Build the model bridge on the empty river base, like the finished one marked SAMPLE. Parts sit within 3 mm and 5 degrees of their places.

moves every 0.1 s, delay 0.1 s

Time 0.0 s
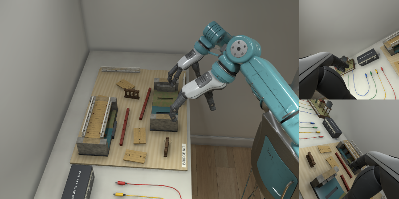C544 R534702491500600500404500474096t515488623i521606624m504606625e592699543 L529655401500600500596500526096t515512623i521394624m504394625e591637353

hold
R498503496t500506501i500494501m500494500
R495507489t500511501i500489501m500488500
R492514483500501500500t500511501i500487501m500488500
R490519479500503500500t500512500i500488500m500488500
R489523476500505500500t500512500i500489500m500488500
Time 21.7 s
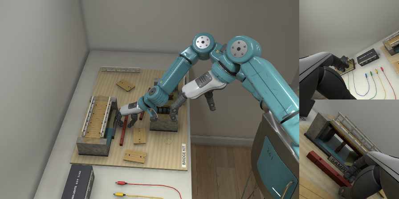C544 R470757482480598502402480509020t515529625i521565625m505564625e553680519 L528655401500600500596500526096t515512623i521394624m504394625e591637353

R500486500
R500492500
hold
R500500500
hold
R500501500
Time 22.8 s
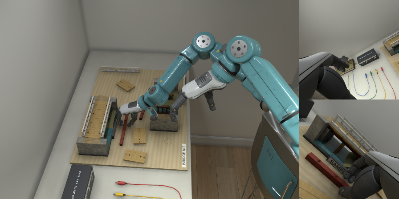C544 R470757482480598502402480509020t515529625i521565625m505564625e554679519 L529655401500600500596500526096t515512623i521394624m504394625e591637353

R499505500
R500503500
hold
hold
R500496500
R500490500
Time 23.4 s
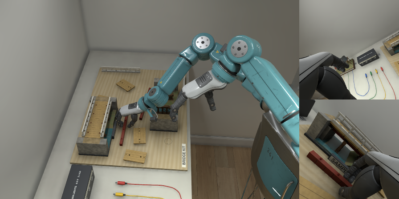C544 R470759482480598502402480509020t515529625i521565625m505564625e553680519 L529655401500600500596500526096t515512623i521394624m504394625e591637353

R499485500
R500486500
R500492500
hold
hold
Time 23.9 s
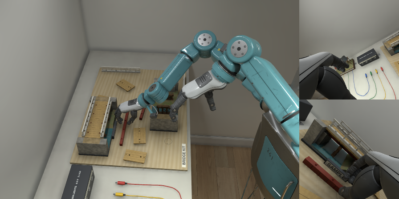C544 R470753481480598502403479509020t515529625i521565625m505564625e555678520 L529655401500600500596500526096t515512623i521394624m504394625e591637353

hold
R501505500
R501511500
R500514500
R499512500
R500509500
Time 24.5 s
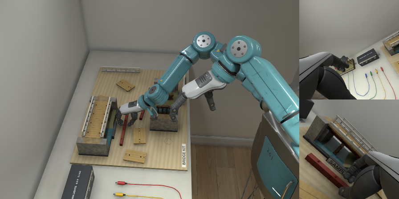C544 R470757482480598502402480509020t515529625i521565625m505564625e554679519 L529655401500600500596500526096t515512623i521394624m504394625e591637353

R500505500
hold
hold
hold
R500496500
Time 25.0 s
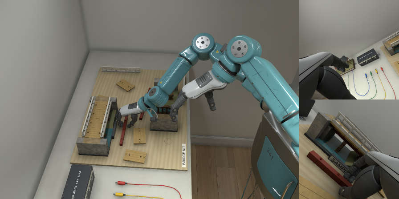C544 R470759482480598502403480509020t515530625i521565625m505564625e553680519 L529655401500600500596500526096t515512623i521394624m504394625e591637353

R500489500
R500485500
R500487500
R500493501
hold
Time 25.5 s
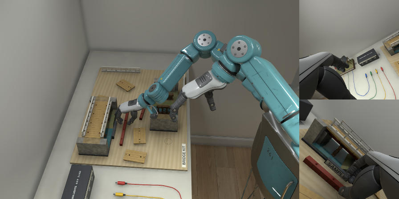C544 R470753481480598502403479509020t515529625i521565625m505564625e555678520 L529655401500600500596500526096t515512623i521394624m504394625e591637353

R500500500
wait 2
R500505500
R500510500
R500513500
R500512500
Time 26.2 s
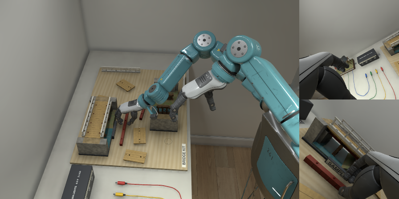C544 R470755482480598502402480509020t515529625i521565625m505564625e554678519 L529655401500600500596500526096t515512623i521394624m504394625e591637353

R500509500
R499505500
hold
R500503500
hold
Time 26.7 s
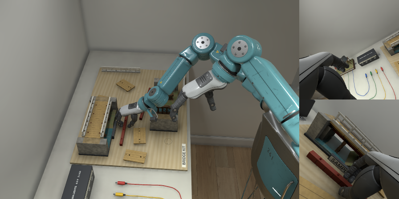C544 R470759482480598502403480509020t515529625i521565625m505564625e553680519 L529655401500600500596500526096t515512623i521394624m504394625e591637353

hold
R500501503500500499500
R500499506499500497500t501500500
R499500508499500495500
R499500508500500494500
R500500505500500496500
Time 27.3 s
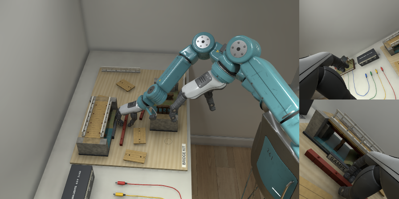C544 R470759484484599501402484509020t516530625i521565625m505564625e554679519 L528655401500600500596500526096t515512623i521394624m504394625e591637353

R500501503
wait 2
Rt499500500
hold
Rt499503500i500497500m500497500
Rt500506500i500495500m500495500
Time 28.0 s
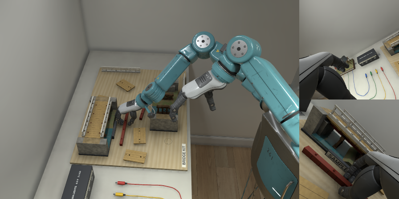C544 R470759485487599501401487509020t515530625i521564625m505564625e553678518 L529655401500600500596500526096t515512623i521394624m504394625e591637353

Ri500495500m500495500
Rt500505500i500495500m500495500
Rt500505500i500495500m500495500
Rt500502499i500499499m500499499
Rt500506498i500497499m500499499
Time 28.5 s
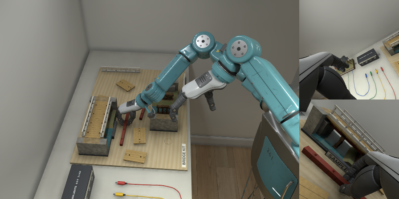C544 R470759485487599501401487509009t515534625i521558626m504558626e553678518 L529655401500600500596500526096t515512623i521394624m504394625e591637353

Rt501510497i499495498m500498498
Rt501509497
Rm500496498
Rm500496499
hold
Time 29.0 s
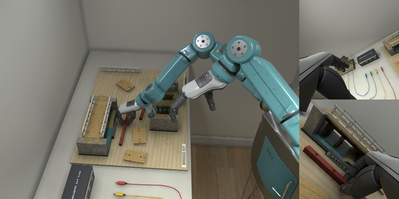C544 R470759485487599501401487509008t515536624i521559625m504558625e553678518 L529655401500600500596500526096t515512623i521394624m504394625e591637353

hold
R501489501
R504477502
R510467505500500499500
R517463509501500499500
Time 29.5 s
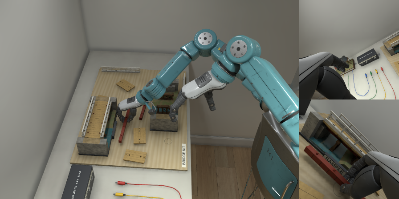C544 R472753486487599501401487509008t516535624i521559625m504558625e555676520 L529655401500600500596500526096t515512623i521394624m504394625e591637353

R526463514501499499500
R534468518502499499500
R539475522502499499500e544529536
R542482523502499499500
R544487522502498499500
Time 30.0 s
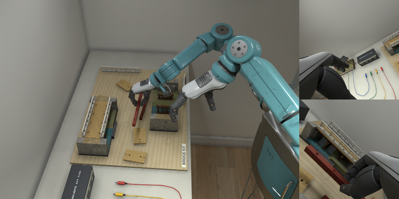C544 R488736495488599503401488507008t516535624i521559625m504558625e573678534 L529655401500600500596500526096t515512623i521394624m504394625e591637353

R545491522502498499500e538587512
R545493523502498499500
R546496526503499498500
R545501525t499508498i500494498
R541506523502500499500
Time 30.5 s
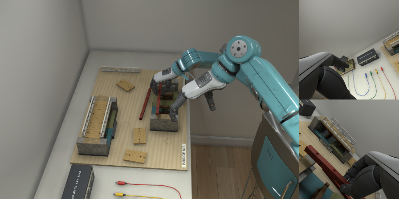C544 R511731507488599506401488503008t516535624i521559625m504558625e593718540 L529655401500600500596500526096t515512623i521394624m504394625e591637353

R529512518
R517516511
R508512506
hold
hold
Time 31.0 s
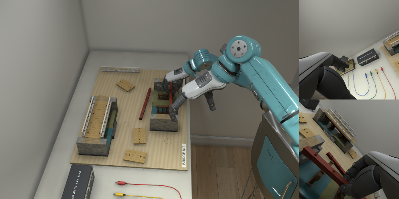C544 R522737513489599507401488503008t515535625i521558625m504558625e606732535 L529655401500600500596500526096t515512623i521394624m504394625e591637353

hold
R500500500500502498500
R499501500500503498500
R499504500
R500506500500501500500
R500505499
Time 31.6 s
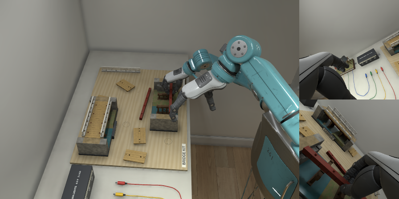C544 R522738513491599508401491505008t515535625i521558625m504558625e605731535 L529655401500600500596500526096t515512623i521394624m504394625e591637353

R500504498
R500506498498500500500
R500507500495500500500t501509498i500496499m500497499
R500508502495500501500
R500508502496500501500
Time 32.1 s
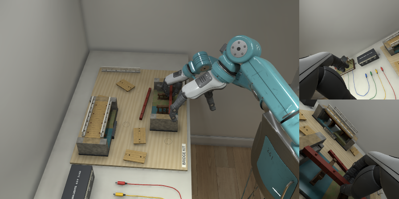C544 R522741513491599504401491506008t515535625i521558625m504558626e607733534 L529655401500600500596500526096t515512623i521394624m504394625e591637353

R500509501
R500508500
hold
hold
R500501500
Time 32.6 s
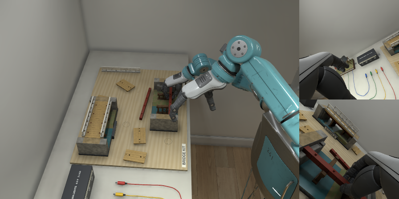C544 R522744513490600501401490507008t515535625i521558626m504558626e609736532 L529655401500600500596500526096t515512623i521394624m504394625e591637353

hold
Rt501506498i500496499m500497499
R500500500t500502500i500499500m500499500
Rt500499500i500501500m500501500
Rt500499500i500501500m500501500
Rt500498500i500502500m500502500
Rt500498500i500503500m500503500
Rt500494500i500505500m500505500
Rt500493499i500507499m500507499
hold
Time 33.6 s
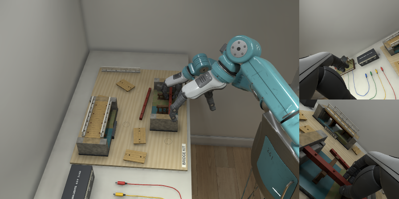C544 R522744513490600501401490507018t515530625i521563626m504563626e609736533 L529655401500600500596500526096t515512623i521394624m504394625e591637353

Ri500503500
R500497500m500501500
R499486500
R494474501500501499500
R480474502499503495500e469466517
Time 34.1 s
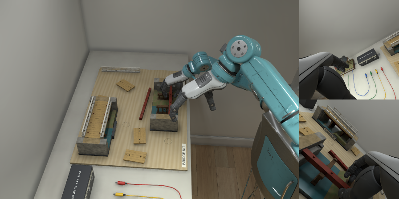C544 R521741513490600501401490507027t515526624i521568626m504568625e608735533 L529655401500600500596500526096t515512623i521394624m504394625e591637353

R465482503499504492500e461453519
R457503503499506490500e463450515
R456522503498506491500
R462530503498505492500
R468529503499505494500
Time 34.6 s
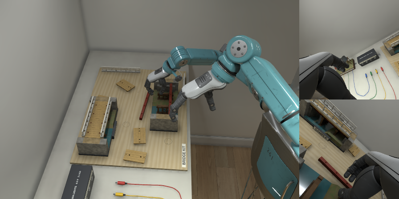C544 R503740514506600499401506515027t515526624i521568626m504568625e590713540 L529655401500600500596500527096t515512623i521394624m504394625e591637353

R473527504499504496500e474432496
R478524504499502498500e474441490
R484520502e478465488
R492512499e490488494
Re498499499
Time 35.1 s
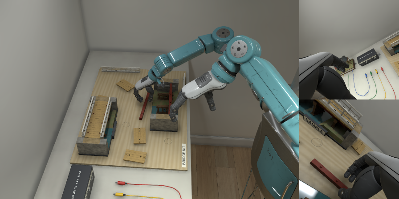C544 R492752516512599498403513520027t515526624i521568626m504568625e577684537 L528655401500600500596500526096t515512623i521394624m504394625e591637353

R500501500
hold
hold
R500505500
R500511500
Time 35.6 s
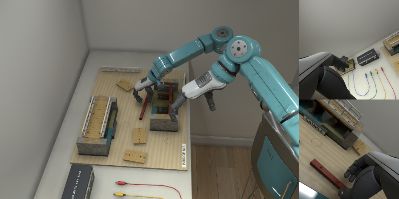C544 R492753516512599497403512520027t515526624i521568626m504568625e576683537 L529655401500600500596500526096t515512623i521394624m504394625e591637353

R500514500
R500513500
R500509500
R500505500
hold
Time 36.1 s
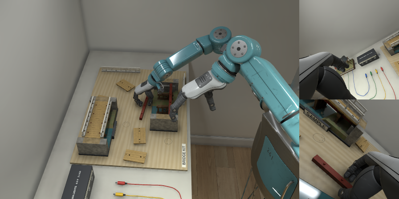C544 R492759516512599497403512520027t515526624i521568626m504568625e574683536 L529655401500600500596500526096t515512623i521394624m504394625e591637353

hold
Rt500502500i500497500m500497500
Rt500505500i500495500m500495500
Ri500494500m500495500
Rt500504500i500494500m500495500
Rt500504500i500494500m500495500
Ri500494500m500495500
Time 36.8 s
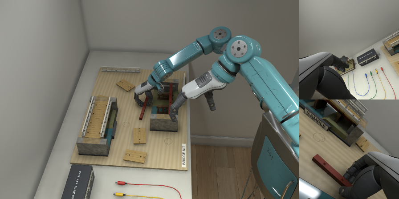C544 R492759516512599497403512520016t515531624i521561626m504562625e574683536 L529655401500600500596500526096t515512623i521394624m504394625e591637353

Rt500504500i500494500m500495500
Rt500499500i500499499m500495500
Rt500501500i500497499m500499500
Rt501506498i499495498m500499499
Rt501511497i499494498
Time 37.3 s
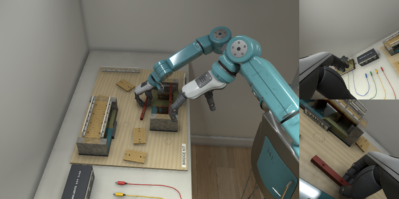C544 R492759516512599497403512520010t515531625i522557625m504556626e574683536 L529655401500600500596500526096t515512623i521394624m504394625e591637353

Rt501510497
Ri500494498m500498499
Rt501508498
hold
hold
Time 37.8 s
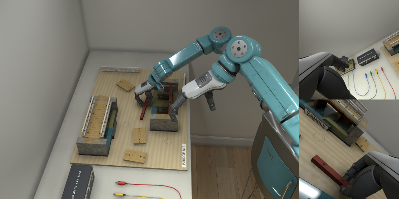C544 R492759516512599497403512520008t515534624i521556626m504557625e574683536 L529655401500600500596500526096t515512623i521394624m504394625e591637353

R500489500
R500477500
R501465499501499500500
R502458499501498500500
R502452499502497501500
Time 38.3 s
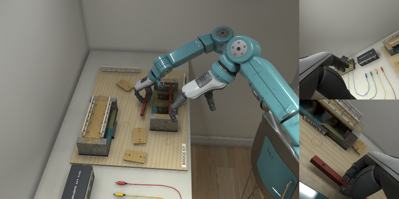C544 R492753516511599498403512520008t515533624i522556626m504557625e577683537 L529655401500600500596500526096t515512623i521394624m504394625e591637353

R504450498502496502500
R507449496502496502500
R512454494503496502500
R521476490503496502500
R529501486502496502500e506564504
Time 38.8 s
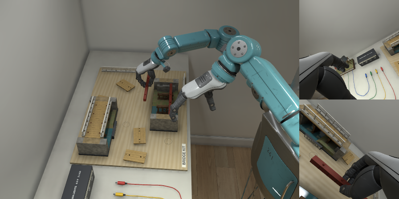C544 R495725514508600502401507513008t515533624i522556626m504557625e581684539 L529655401500600500596500526096t515512623i521394624m504394625e591637353

R529522485502496501500
R526532489502498501500
R518531492
R510525496
R504515498
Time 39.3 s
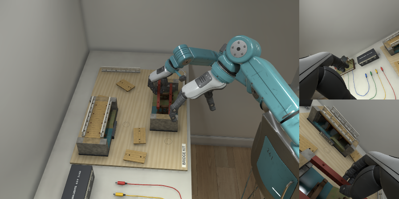C544 R508733508504600506400504508008t515533624i522556626m504557625e586715539 L529655401500600500596500526096t515512623i521394624m504394625e591637353

hold
hold
Rm500497498
hold
R500501500500501500500
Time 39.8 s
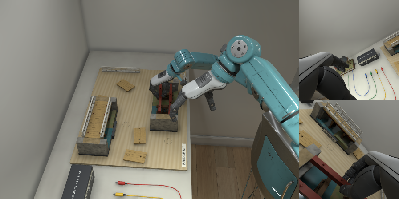C544 R509737508505600506400504508008t515533624i522556626m504557625e587718538 L529655401500600500596500526096t515512623i521394624m504394625e591637353

R500502500500502500500
R500504500
R500506500
R500506499
R500504498
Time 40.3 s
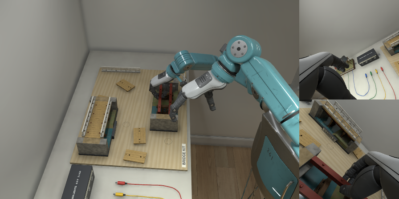C544 R509739508505600506401504510008t515533624i522556626m504557625e588719538 L529655401500600500596500526096t515512623i521394624m504394625e591637353

R500504498497500500500
R500506500495500500500
R500507502495500501500
R500507502496500501500
R500508501
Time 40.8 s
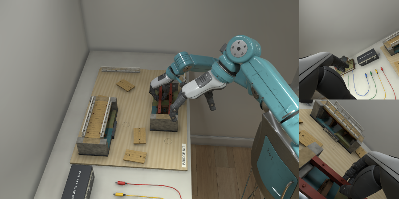C544 R509742507504600500401504510008t515533624i522556626m504557625e589722537 L529655401500600500596500526096t515512623i521394624m504394625e591637353

R500508500
R500505500
hold
hold
Rt500504499i499497499m500499499
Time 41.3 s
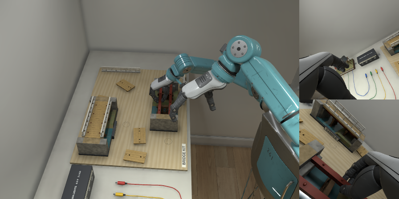C544 R509745507504600499401504510008t515533624i522556626m504557625e590725536 L529655401500600500596500526096t515512623i521394624m504394625e591637353

R500499500t500499500i500499500m500499500
Ri500501500m500501500
Rt500499500i500502500m500502500
Rt500498500i500502500m500503500
Rt500497500i500503500m500503500
Rt500494500i500509500m500508500
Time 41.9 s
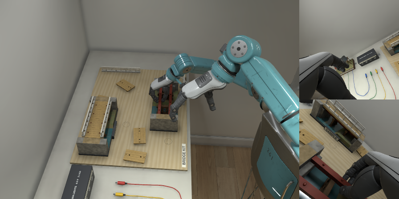C544 R509744507504600499401504510013t515531624i521558626m504559625e590725536 L529655401500600500596500526096t515512623i521394624m504394625e591637353

Rt501496500
hold
hold
R499493496t500499500i500502499m500502500
R496486490t500493500i500507499m500507500
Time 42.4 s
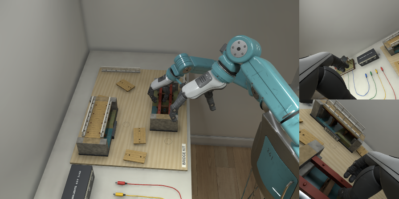C544 R509744507504600499401504510026t515526624i521567626m504567625e590725536 L529655401500600500596500526096t515512623i521394624m504394625e591637353

R492485481t500488500i500512500m500512500
R489488473t500484500i500516500m500516500
R488493470500501500500t500482500i500517500m501517500
R489496471500502500500t500482500i500518500m501518500e477476497
R488498471499502501500t500485500i500517500m500518500e473506486
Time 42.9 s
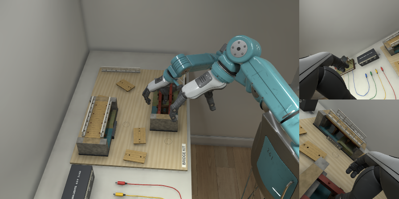C544 R505738497504600499401504510059t515510625i522584625m504584625e582711538 L529655401500600500596500527096t515512623i521394624m504394625e591637353

R486500466499502501500t500485499i500514499m500514500
R484502463500502501500
R484501462
R485502462500501501500
R486503463500502501500
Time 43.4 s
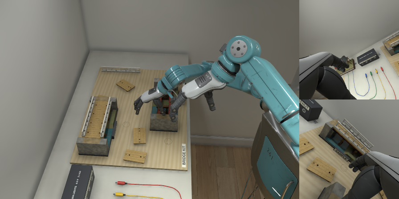C544 R498738479503600499401503514096t515490624i522604625m504604625e565720526 L528655401500600500596500527096t515512623i521394624m504394625e591637353

R486504463501502501500
R485505463500502501500
R485506464500502502500
R486508464
R486510465500502501500
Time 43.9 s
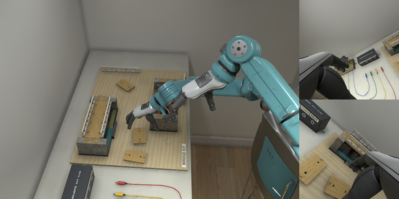C544 R490741459501600499402502518096t515489623i522604624m504604625e552726508 L529655401500600500596500527096t515512623i521394624m504394625e591637353

R486513466
R488517470500501501500
R491519476
R494519483
R496518491
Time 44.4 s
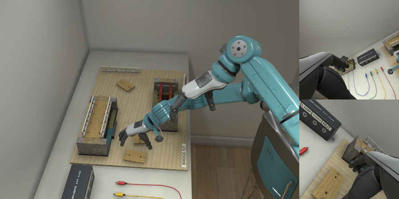C544 R484747444501600500402501520096t515489623i522604624m504604625e546729493 L529655401500600500596500527096t515512623i521394624m504394625e591637353

R498514496
hold
hold
hold
R500505500
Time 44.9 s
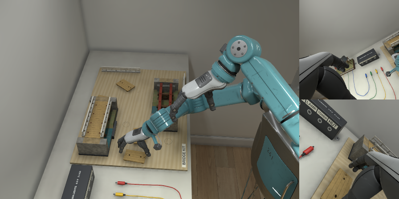C544 R483754440500600500402500520096t515489623i522604624m504604625e547732491 L529655401500600500596500526096t515512623i521394624m504394625e591637353

R501511500
R501513500
R500512501501501500500
R500509501
R500506500500500500500
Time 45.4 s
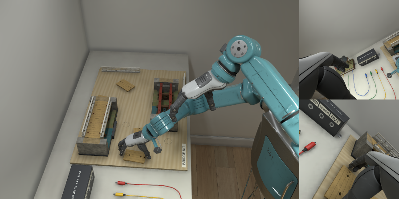C544 R483759440500600501402500520096t515489623i522604624m504604625e548734491 L529655401500600500596500526096t515512623i521394624m504394625e591637353

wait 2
Rm500501500
hold
Rt500505501i500494501m500497500
Rt500507501i500492501m500495500
Rt500507500
Rt500505500i500495500m500494500
